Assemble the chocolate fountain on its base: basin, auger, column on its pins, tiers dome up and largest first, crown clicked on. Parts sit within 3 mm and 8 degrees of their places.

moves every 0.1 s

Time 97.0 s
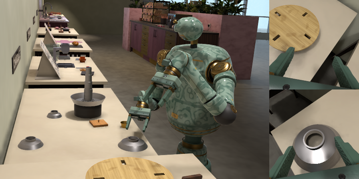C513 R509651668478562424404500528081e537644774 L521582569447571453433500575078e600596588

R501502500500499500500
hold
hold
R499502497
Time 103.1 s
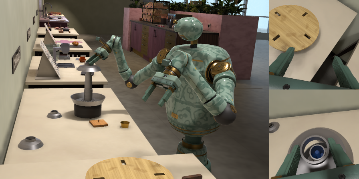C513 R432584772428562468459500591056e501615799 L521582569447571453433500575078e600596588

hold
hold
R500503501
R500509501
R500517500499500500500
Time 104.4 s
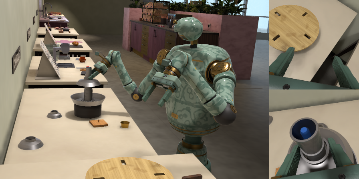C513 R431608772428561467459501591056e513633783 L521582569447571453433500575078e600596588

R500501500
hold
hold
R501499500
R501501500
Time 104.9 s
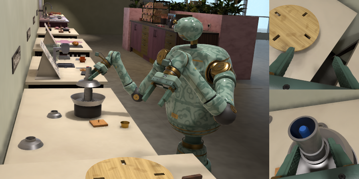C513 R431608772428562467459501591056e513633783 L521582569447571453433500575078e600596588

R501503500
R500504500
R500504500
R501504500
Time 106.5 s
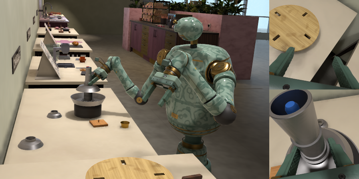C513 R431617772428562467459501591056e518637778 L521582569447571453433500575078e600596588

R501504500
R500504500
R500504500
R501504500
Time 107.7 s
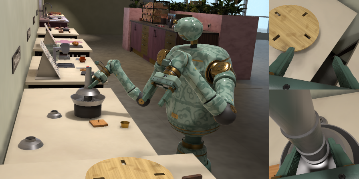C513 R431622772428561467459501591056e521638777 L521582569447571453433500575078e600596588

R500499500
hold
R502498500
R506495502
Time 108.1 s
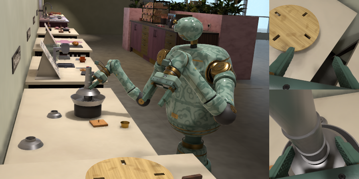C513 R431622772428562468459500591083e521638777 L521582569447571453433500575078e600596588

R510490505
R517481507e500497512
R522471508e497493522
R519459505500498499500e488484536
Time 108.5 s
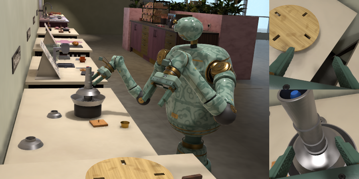C513 R437615774428562468459500591083e521637783 L521582569447571453433500575078e600596588

R511451500500497499500e478472547
R506447495500497499500e474461551
R504446491500497499500e474453549
R505446488500496499500e475447544
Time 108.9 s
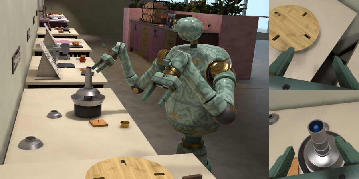C513 R441591773430563466456500590083e511621804 L521582569447571453433500575078e600596588

R506447484500496499500e477443538
R508450478501495499500e480439531
R510454472501495499500e483438523
R513461464500495499500e487440517
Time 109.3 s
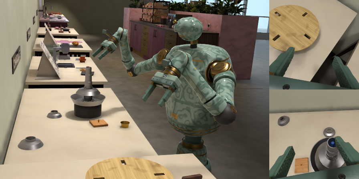C513 R445570764433565463451499587083e502595818 L521582569447571453433500575078e600596588

R516471457500494498500e490444512
R517486453500494498500e487459499
R518499451500495499500e479483482
R518510449500495499500
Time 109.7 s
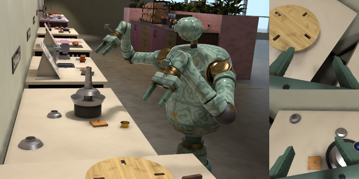C513 R452564745438567460445499584083e496577817 L521582569447571453433500575078e600596588

R517517450500495499500
R517522452500496499500
R517526455500496499500e481516465
R516529457500496499500
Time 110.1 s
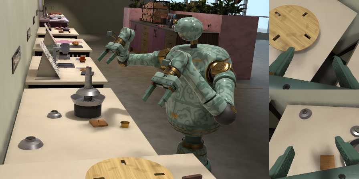C513 R459573724441568457441499580083e486581803 L521582569447571453433500575078e600596588

R515532458500497499500
R515532458500497499500
R515531459500497499500e493524462
R515531459500497499500e497526460
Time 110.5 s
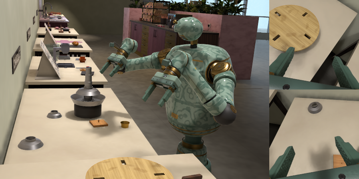C513 R465587705444569455437500578083e482590787 L521582569447571453433500575078e600596588

R515531459500497499500e500526462
R514529463500498499500e503524465
R512526468500498499500e506522470
R509518477500498500500
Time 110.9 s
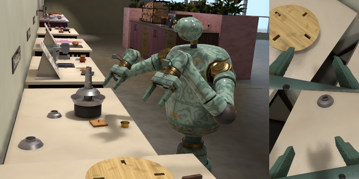C513 R470600688447571454435500576083e483601772 L521582569447571453433500575078e600596588

R506510486
R503504494
hold
hold
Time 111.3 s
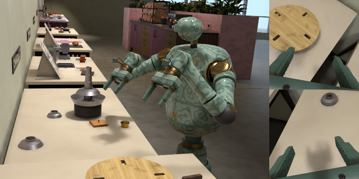C513 R472603684447570453434500575083e483603769 L521582569447571453433500575078e600596588

hold
hold
hold
R500500501
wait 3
B501500498
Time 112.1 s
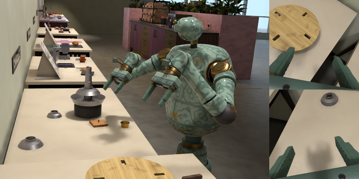C513 R472603684447570453434500575083e484603769 L521582569447571453433500575078e600596588

B502499491
B505497480
B507495470
B509494460
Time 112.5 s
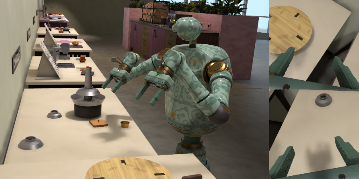C513 R468603691444570456438500578083e484603775 L511582574444571456438500578078e590596588

B512493451
B514492443
B515490437
B516489431
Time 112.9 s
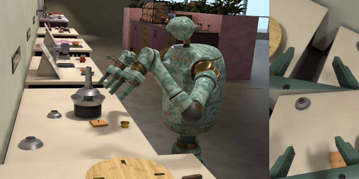C513 R458603714438570466452500588083e488603794 L480582590438571466452500588078e561596592

B517489427
B518488423
B519488422
B519488422
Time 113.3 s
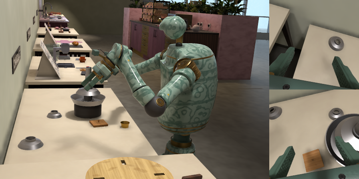C513 R451603747432570481474500596083e499603818 L444582622432571481473500596078e523596604

B518488422
B518488424
B517489429
B516490434
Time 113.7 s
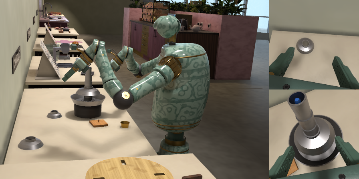C513 R452603781429570497496500600083e515603839 L416582661429571497496500600078e489596625

B514491440
B512492447
B511493456
B509495466
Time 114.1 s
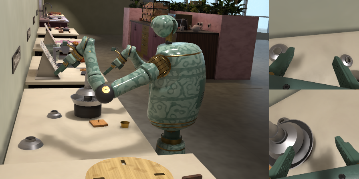C513 R457603804430570509513500599083e529603851 L403582692430571509512500599078e468596644

B506496475
B503498485
hold
hold
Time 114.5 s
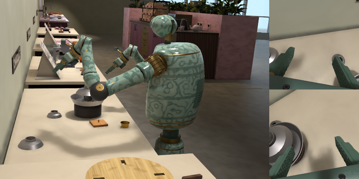C513 R460603811430570513518500598083e533603854 L399582702430571512518500598078e463596651

hold
hold
hold
hold
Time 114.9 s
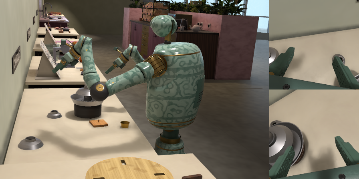C513 R460603811430570513518500598083e533603854 L399582701430571512517500598078e463596651

hold
L500504496
L499509492500499501500
L498517485500498501500
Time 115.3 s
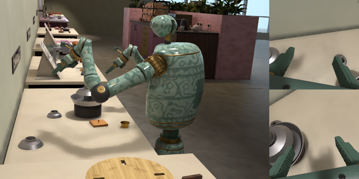C513 R460603811430570513518500598083e533603854 L399585699430570512517500599078e464598650

L496525478500497501500
L495532473500497502500e524524485
L495536470500496502500e528525484
L494538468500496502500e530522484
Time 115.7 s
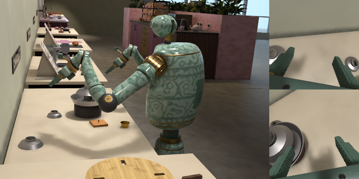C513 R460603811430570513518500598083e533604854 L396600687428569508511500599078e474607643

L494538468500496502500e530520485
L495538468499496502500
L494537468499496502500
L494537468500495502500
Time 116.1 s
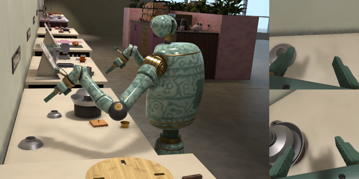C513 R460603811430570513518500598083e533604854 L393617672425566504506500600078e487615637

L495538468500495503500
L495538468500496503500
L494538468500496502500
L494538468500496502500
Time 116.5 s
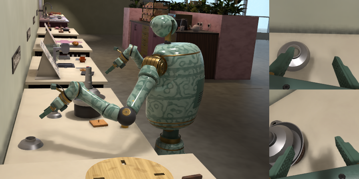C513 R460603811430570513518500598083e533603854 L391634658423564499499500600078e497620635

L495538469500496502500
L495534472500496502500
L496529477500497501500
L497520484500498501500
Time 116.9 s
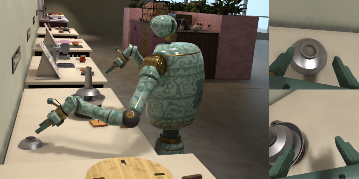C513 R460603811430570513518500598083e533603854 L388648647422562496494500600078e502622635

L498512490500498501500
L500505495
hold
hold
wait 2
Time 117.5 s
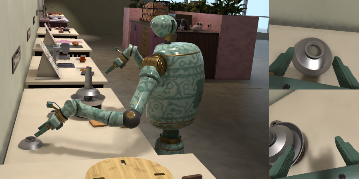C513 R460603811430570513518500598083e533603854 L388650645421562494493500600078e503623635

hold
L497503500
L493506500
L489510500
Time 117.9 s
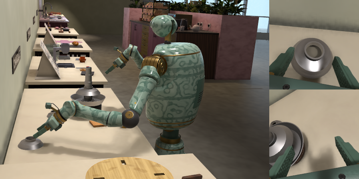C513 R460603811430570513518500598083e533603854 L386652645421562494493500600078e501623636

L486512500
L486513500
L486511499
L489508499
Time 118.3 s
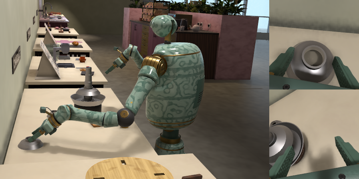C513 R460603811430570513518500598083e533603854 L379658645421562495493500600078e496623640

L492506499
L496503499
hold
hold
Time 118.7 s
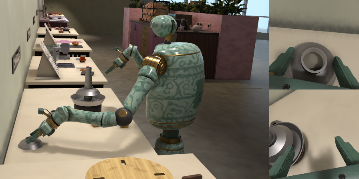C513 R460603811430570513518500598083e533603854 L378659645421562495493500600078e493623641

L501499500500500500464
hold
hold
hold
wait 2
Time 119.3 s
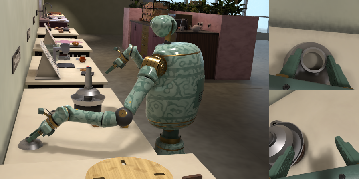C513 R460603811430570513518500598083e533603854 L378659645421562495493500600049e494623641

L500494500500500500490
L501486501
L502473505500501500500
L505463512500502500500
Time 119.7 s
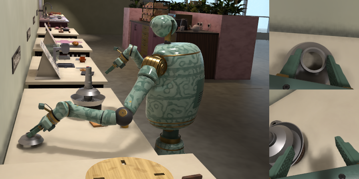C513 R460603811430570513518500598083e533604854 L378651646422562495494500600049e494622640

L509459523500504500500
L513461533500505500500
L515464539501506500500
L516465540501507500500
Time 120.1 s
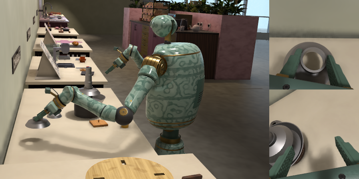C513 R460603811430570513518500598083e533603854 L383636658421562500500500600049e494620638

L516465541500507500500
L516465541500507500500
L516466541500507500500
L516466541500507500500
